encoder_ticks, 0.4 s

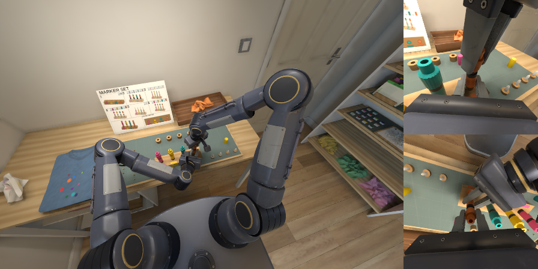R joints 1 35 23 114 -53 40 -142, 439 -95 139, 18 7 -98, -36 93 0, 23. L joints 8 87 39 122 3 -80 -66, 444 -94 80, 81 -43 -39, -47 -88 0, 21. Torso joints 554. Base. Camera 45 -21 760, 59 -17 -79, -28 -96 0
2062,2447,2307,3350,1442,2500,436,23,2135,3041,2489,3440,2079,1132,1301,21,554,0,0,2048

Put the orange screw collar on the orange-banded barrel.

2062,2483,2320,3296,1484,2574,394,19,2135,3041,2489,3440,2079,1133,1301,16,553,0,0,2048
